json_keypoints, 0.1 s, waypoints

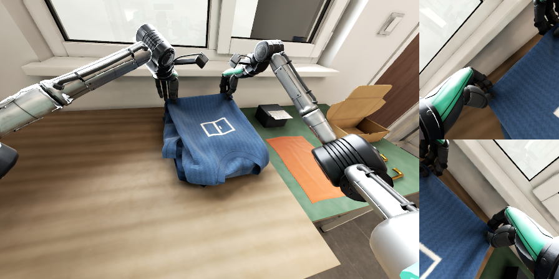R 718 -254 915, 10 3 -99, 95 31 10, 2, tips 17 44 122, 19 62 126, 3 59 125, -12 53 122, -27 55 109. L 703 -42 916, 10 0 -100, -99 13 -9, 1, tips 18 -43 122, 22 -60 126, 4 -58 125, -12 -54 122, -27 -55 110. Base. Head -16 26. Camera 216 -26 1162, 70 -25 -67, -26 -96 8
{"right": {"points": [706.0, -258.6, 1034.7, 707.5, -257.7, 914.3, 728.1, -251.1, 916.5], "thumb": [17.4, 43.8, 121.8], "index": [19.0, 61.7, 125.9], "middle": [3.3, 59.2, 125.4], "ring": [-12.2, 53.4, 122.0], "little": [-27.3, 54.7, 109.4]}, "left": {"points": [691.8, -42.6, 1035.3, 692.8, -41.1, 914.9, 713.7, -43.9, 916.9], "thumb": [17.7, -42.9, 122.3], "index": [21.7, -59.9, 125.5], "middle": [4.1, -58.2, 124.7], "ring": [-12.3, -53.7, 121.8], "little": [-27.0, -55.4, 109.6]}, "base": [0.0, 0.0, 0.000], "head": [-0.279, 0.453]}

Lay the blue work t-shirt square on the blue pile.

{"right": {"points": [735.3, -254.1, 1010.0, 735.1, -254.4, 889.6, 754.1, -248.3, 891.2], "thumb": [18.6, 66.2, 110.4], "index": [20.2, 42.6, 118.8], "middle": [4.5, 52.0, 121.3], "ring": [-12.1, 53.0, 121.9], "little": [-27.1, 55.6, 109.4]}, "left": {"points": [720.6, -40.1, 1015.5, 720.1, -38.1, 895.1, 739.9, -40.8, 896.7], "thumb": [19.2, -66.6, 110.2], "index": [20.3, -42.4, 118.3], "middle": [4.1, -50.7, 121.4], "ring": [-12.2, -53.1, 121.5], "little": [-27.1, -55.4, 109.6]}, "base": [-1.0, -0.1, -0.001], "head": [-0.270, 0.460]}
